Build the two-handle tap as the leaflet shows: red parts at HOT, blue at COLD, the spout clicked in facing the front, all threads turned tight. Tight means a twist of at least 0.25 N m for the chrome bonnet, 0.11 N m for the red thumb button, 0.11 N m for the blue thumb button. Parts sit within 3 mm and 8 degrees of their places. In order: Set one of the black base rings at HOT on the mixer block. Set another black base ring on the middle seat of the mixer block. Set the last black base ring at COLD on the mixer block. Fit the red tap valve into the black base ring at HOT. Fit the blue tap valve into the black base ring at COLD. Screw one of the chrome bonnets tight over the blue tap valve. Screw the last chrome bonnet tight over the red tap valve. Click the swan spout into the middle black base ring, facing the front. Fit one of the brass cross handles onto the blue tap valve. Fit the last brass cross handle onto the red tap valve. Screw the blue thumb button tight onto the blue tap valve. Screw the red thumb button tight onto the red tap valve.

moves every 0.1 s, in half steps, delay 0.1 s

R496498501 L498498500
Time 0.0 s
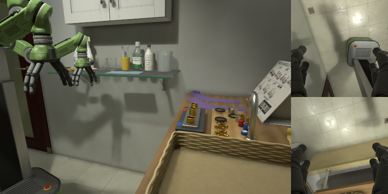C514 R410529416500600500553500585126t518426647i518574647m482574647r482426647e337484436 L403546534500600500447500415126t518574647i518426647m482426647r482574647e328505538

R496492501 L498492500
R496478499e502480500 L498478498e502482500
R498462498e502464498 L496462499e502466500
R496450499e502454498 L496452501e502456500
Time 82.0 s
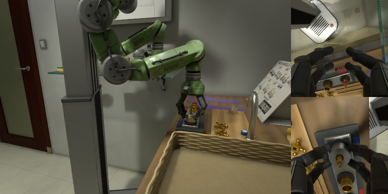C514 R547564427500600500408500538034t519475646i518525646m482525646r482475646e474513403 L516535501500600500564500577024t518520647i518480647m482480647r482520647e445501507

R500498500500388500500
R500498500500388500500
R498500500500388500500
R500500500500386500500
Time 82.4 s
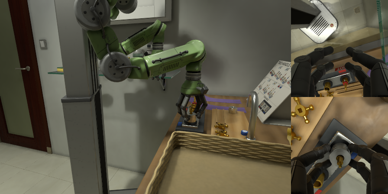C514 R547564427500600500409500458034t519475646i518525646m482526646r482475646e474510403 L516535501500600500564500577024t518520647i518480647m482480647r482520647e445501507

R500500498500386500500
R498500498500390500500
R498500500500406500500
R500498500502428500500
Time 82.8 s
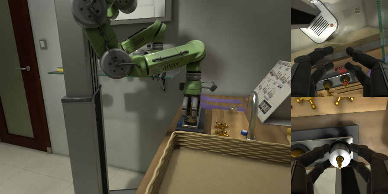C514 R547564427499600500470500405034t519475646i518525646m482526646r482475646e474508403 L516535501500600500564500577024t518520647i518480647m482480647r482520647e445501507

R500498500502460500500
R500500500500486500500
R500500500
hold
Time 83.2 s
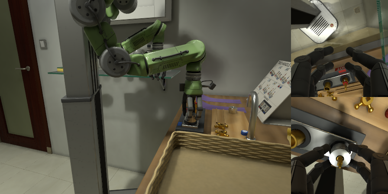C514 R547564427499600500504500400034t519475646i518525646m482526646r482475646e474507403 L516535501500600500564500577024t518520647i518480647m482480647r482520647e445501507

Rt500501500i500498500m500498500r500502500
Rt500507500i500492500m500493500r500508500
Rt500511500i500489500m500489500r500511500
Rt500508500i500493500m500492500r500507500
Rt500500499i500496498m500495498r500504498
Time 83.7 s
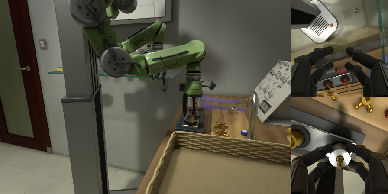C514 R547564427499600500504500400023t519481646i518520647m482521647r482480647e474507403 L516535501500600500564500577024t518520647i518480647m482480647r482520647e445501507

Rt500504497i500488495m500488495r500512495
Rt500510495i500482492m500482492r500519492
Rr500518492
R500498500500504500500t500509497m500484494
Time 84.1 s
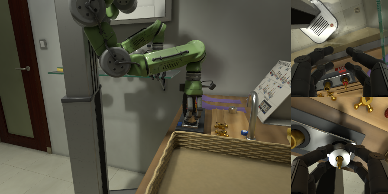C514 R547564427499600500504500400020t519482645i518518646m482519646r482481646e474507403 L516535501500600500564500577024t518520647i518480647m482480647r482520647e445501507

R500498500500526498500r500517493
R500498500500556498500t499508497
R500498500500584500500i500484494
R500498500500604500500
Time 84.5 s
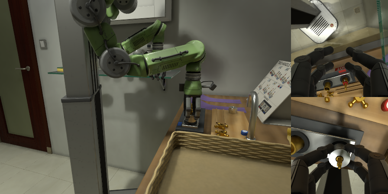C514 R547564427500600500484500401019t519483645i518518646m482519646r482482646e474508403 L516535501500600500564500577024t518520647i518480647m482480647r482520647e445501507

R500498502500612500500
R500498502500614500500
R500498500500614500500
R500498502500614500500
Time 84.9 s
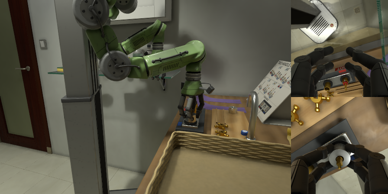C514 R547564427500600500418500443019t519483645i518518646m482519646r482482646e474510403 L516535501500600500564500577024t518520647i518480647m482480647r482520647e445501507

R500498502500616500500
R500498502500614500500
R500498502500614500500
R500498502500614500500
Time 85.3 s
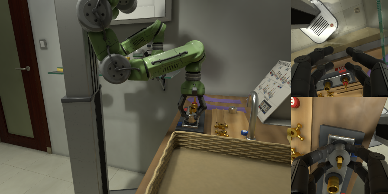C514 R547565427500600500403500523019t519483645i518518646m482519646r482482646e474513403 L516535501500600500564500577024t518520647i518480647m482480647r482520647e445501507

R500498502500616500500
R500498502500614500500
R500498502500614500500
R502498502500614500500
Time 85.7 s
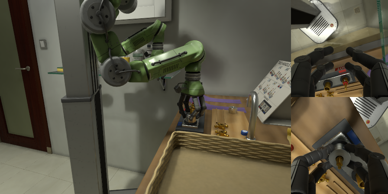C514 R546565427501600500452500588019t519482645i518518646m482519645r482482646e474515403 L516535501500600500564500577024t518520647i518480647m482480647r482520647e445501507

R502498502500616500500
R502498502500616500500
R502498502500614500500
R502498500500614500500
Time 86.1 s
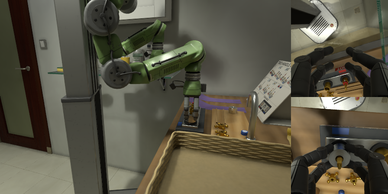C514 R546565427500600500534500594019t519482645i518518646m482519645r482482646e475516403 L516535501500600500564500577024t518520647i518480647m482480647r482520647e445501507

R500498500500614500500
R500498500500614500500
R500498500500614500500
R500498500500612500500
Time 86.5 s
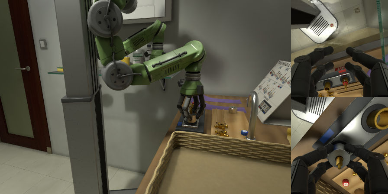C514 R547565427500600499593500537019t519482645i518517646m482518645r482481646e475518403 L516535501500600500564500577024t518520647i518480647m482480647r482520647e445501507

R500498500500596500500
R500498500500574500500
R500498500500542500500
hold
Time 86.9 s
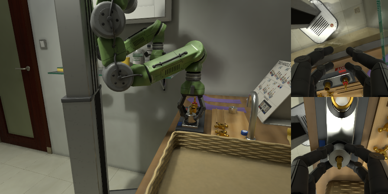C514 R547565427499600500595500469019t519482645i518517646m482518645r482481646e476519404 L516535501500600500564500577024t518520647i518480647m482480647r482520647e445501507

hold
hold
R500498500500494500500t500504498i500492497m500493497r500509497
R500498500500484500500t500499500i500499500m500499500r500501500
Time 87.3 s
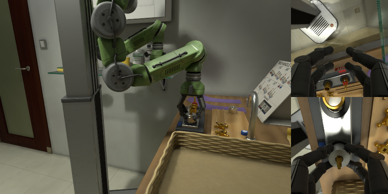C514 R547565427499600500593501463019t519482645i518517646m482518645r482481646e476519404 L516535501500600500564500577024t518520647i518480647m482480647r482520647e445501507

R500498500500464500500i500501500m500501500r500499500
R498498500500442500500t500499500i500502500m500502500r500499500
R498498500500418500500t500498500i500502500m500502500r500499500
R498500500500400500500t500498500i500502500m500502500r500499500
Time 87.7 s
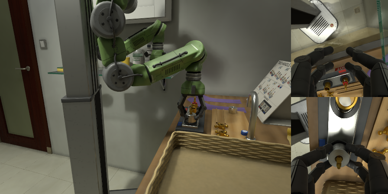C514 R547564427500600500599500487023t519480645i518520646m482520646r482478646e476519404 L516535501500600500564500577024t518520647i518480647m482480647r482520647e445501507

R500500500500390500500t500498500i500502500m500502500
R500500500500388500500r500499499
R500500500500390500500i500501500
R498500500500390500500i500501500
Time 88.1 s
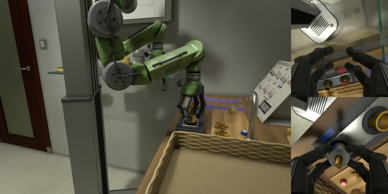C514 R547564427500600499580500560028t519477646i518522646m482523646r482477646e476518403 L516535501500600500564500577024t518520647i518480647m482480647r482520647e445501507

R498500500500388500500i500501500
R500500500500388500500
R500500498500390500500t499499500i500501500m500501500r500499500
R500498498500390500500i500501500
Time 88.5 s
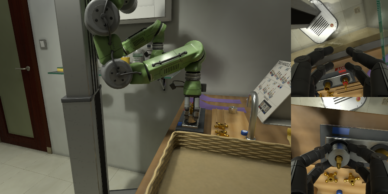C514 R547565427500600500511500599030t519477646i518523646m482523646r482477646e475516403 L516535501500600500564500577024t518520647i518480647m482480647r482520647e445501507

R498498500500388500500i500501500
R500500500500390500500t500499501i500501500m500501500r500499501
R500500500500388500500t500499501i500501500m500501501
R500500500500390500500t500499501m500501501
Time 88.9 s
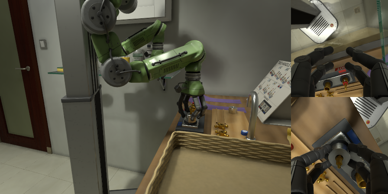C514 R547564427500600500443500582031t518476646i518524646m482524646r482476646e475515403 L516535501500600500564500577024t518520647i518480647m482480647r482520647e445501507

R498500500500390500500t500499500i500501500
R500500498500390500500m500501500
R500498498500388500500
R500498500500388500500
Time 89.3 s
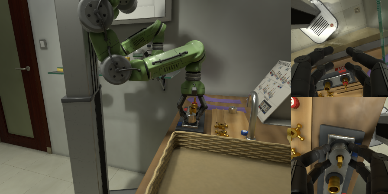C514 R547565427500600500400500504034t518475646i518525646m482525647r482475647e474513403 L516535501500600500564500577024t518520647i518480647m482480647r482520647e445501507

R498500500500388500500
R500500500500390500500
R500500500502390500500
R500500500502392500500
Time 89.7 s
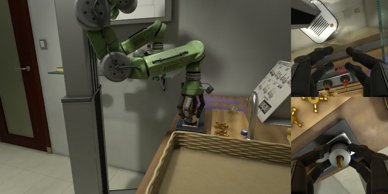C514 R547565427500600500428500430034t518475646i518525646m482526647r482475647e474510403 L516535501500600500564500577024t518520647i518480647m482480647r482520647e445501507

R498498500500408500500
R498498498500428500500
R500500500500458500500
hold
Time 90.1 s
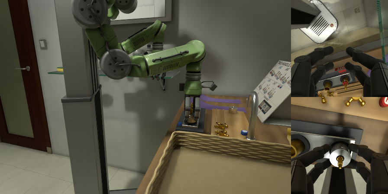C514 R547564427499600500488500401034t518475646i518525646m482526647r482475647e474508403 L516535501500600500564500577024t518520647i518480647m482480647r482520647e445501507

R500498500
hold
Rt500502500i500498500m500497500r500503500
Rt500508500i500492500m500491500r500508500
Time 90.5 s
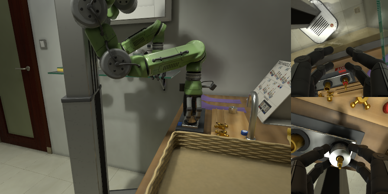C514 R547564427499600500495500400034t518475646i518525646m482526647r482475647e474508403 L516535501500600500564500577024t518520647i518480647m482480647r482520647e445501507

Rt500511500i500489500m500488500r500512500
R500500500t500502499i500497499m500497499r500503499
Rt500505497i500490496m500489495r500511495
Rt500512494i500480491m500478490r500521490
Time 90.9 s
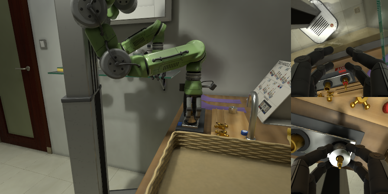C514 R547564427499600500495500400024t518481647i518521647m482521648r482480647e474508403 L516535501500600500564500577024t518520647i518480647m482480647r482520647e445501507

R500500500500504498500t500517493i500474489m500473488r500526488
R500498500500528498500i500476490
R500498500500558500500
R500498500500586500500
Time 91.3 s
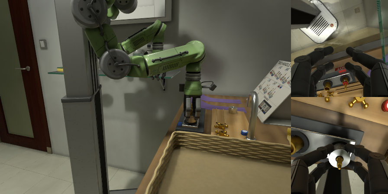C514 R547565427500600500487500401019t519483645i518518645m482519646r482481646e474509403 L516535501500600500564500577024t518520647i518480647m482480647r482520647e445501507

R500498502500606500500t499514494
R500498502500614500500
R500498502500616500500
R500498502500616500500
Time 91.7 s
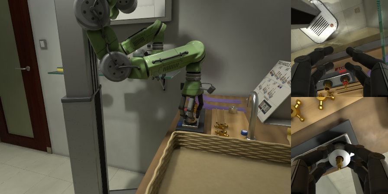C514 R547565427500600500424500435018t519483645i518518645m482519646r482481646e474511403 L516535501500600500564500577024t518520647i518480647m482480647r482520647e445501507

R500498502500616500500
R500498502500616500500
R500498502500616500500
R500498502500616500500
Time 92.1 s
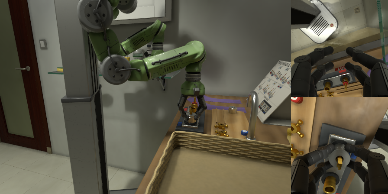C514 R546565427500600501401500514018t519483645i518518645m482519646r482481646e474513403 L516535501500600500564500577024t518520647i518480647m482480647r482520647e445501507

R500498502500616500500
R502498502500616500500
R502498502500616500500
R502498502500616500500
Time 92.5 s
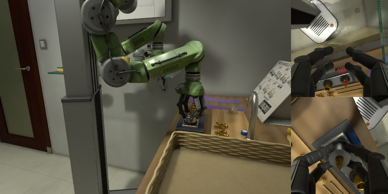C514 R546565427500600501446500584018t519483645i518518645m482519646r482481646e474515403 L516535501500600500564500577024t518520647i518480647m482480647r482520647e445501507

R502498502500614500500
R502498502500598500500
R502498502500578500500
R502498500500558500500
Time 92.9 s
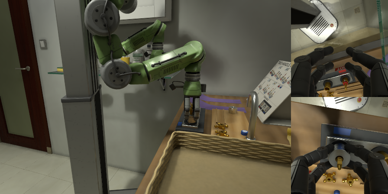C514 R546565427501600500523500597018t519483645i518517645m482518646r482481646e475517403 L516535501500600500564500577024t518520647i518480647m482480647r482520647e445501507

R502498500500548500500
R502498500500542500500
R502498500500540500500
R502498500500540500500
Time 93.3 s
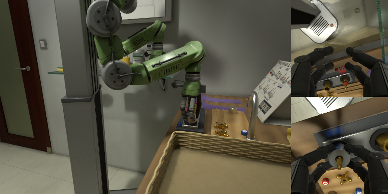C514 R546565427500600500558500581018t519483645i518517645m482518646r482481646e475517403 L516535501500600500564500577024t518520647i518480647m482480647r482520647e445501507

R502498500500542500500
R502498500500542500500
R502498500500540500500
R500498500500540500500
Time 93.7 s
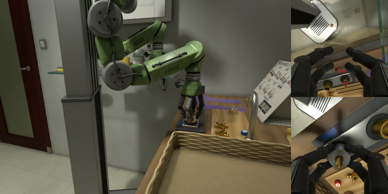C514 R546565427500600500580500560018t519483645i518517645m482518646r482481646e475518403 L516535501500600500564500577024t518520647i518480647m482480647r482520647e445501507

R500498500500542500500i501478490m501476489r501525489
R500498500500542500500i501478490m501475489r501525489
R500498500500542500500i501478490m501475489r501525489
R500498500500542500500i501478490m501476489r501525489
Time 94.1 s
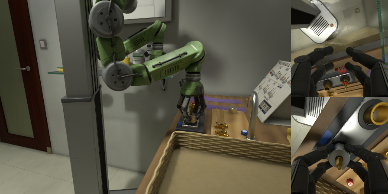C514 R547565427500600499594500534018t519483645i518517645m482518646r482481646e476518403 L516535501500600500564500577024t518520647i518480647m482480647r482520647e445501507

R500498500500542500500i501478490m501476489r501525489
R500498500500542498500i501478490m501476489r501525489
R500498500500540498500i501478490m501476489r501525489
R500498500500532500500i501479490m501476489r501524489
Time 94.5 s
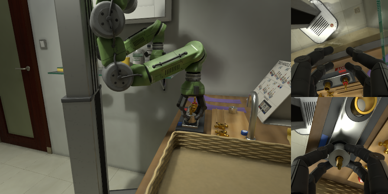C514 R547565427500600499600500504018t519483645i518517645m482518646r482482646e476519403 L516535501500600500564500577024t518520647i518480647m482480647r482520647e445501507

R500498500500522500500i502479490m502476489r502524489
R500498500500518500500i502479490m502476489r502524489
R500498500500516500500i502479490m502476489r502524489
R500498500500516500500i502479490m502476489r502524489
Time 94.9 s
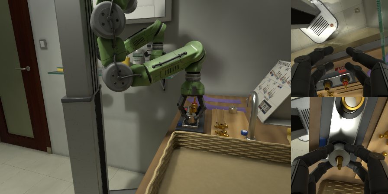C514 R547565427500600499599500488018t519483645i518517645m482518646r482482645e476519403 L516535501500600500564500577024t518520647i518480647m482480647r482520647e445501507

R500498500500518500500i502479491m502476490r502524489
R500500500500498500500i502479491m502476490r502524489
Ri502479491m502476489r502524489
Ri502479491m502477490r502524489
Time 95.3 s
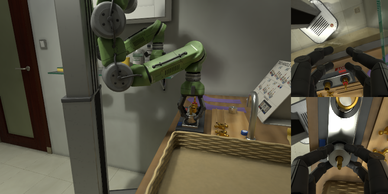C514 R547565427500600500599500483018t519483645i518517645m482518646r482482645e476519404 L516535501500600500564500577024t518520647i518480647m482480647r482520647e445501507

Ri502479491m502477490r502524489
Ri502479491m502477490r502524489
Rt499511496i502483493m502481492r502520492
Rt500504499i501493498m501493498r501508498
Rt500499500i500501500m500501500r500499500
Ri500501500m500501500
Rt500499500i500502500m500501500r500499500
Rt500498500i500502500m500502500r500499500
Rt500495500i500505500m500506500r500495500
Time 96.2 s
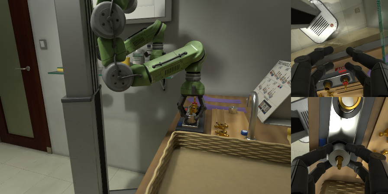C514 R547565427500600499599500484023t519480646i518519646m482520646r482480646e476519404 L516535501500600500564500577024t518520647i518480647m482480647r482520647e445501507

Rt499490500i500510500m500510500r500490500
Rt499492501i500509501r500490500
Rr500495501
R498496500i500502501
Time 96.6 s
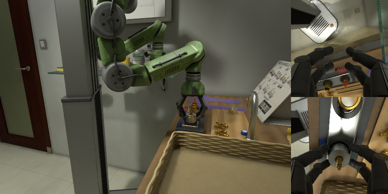C514 R547565427500600499599500484040t519472646i518528646m482528646r482471646e476519404 L516535501500600500564500577024t518520647i518480647m482480647r482520647e445501507

R498480500
R500460500500498500500
R507438505500482500500
R513424514500460500500
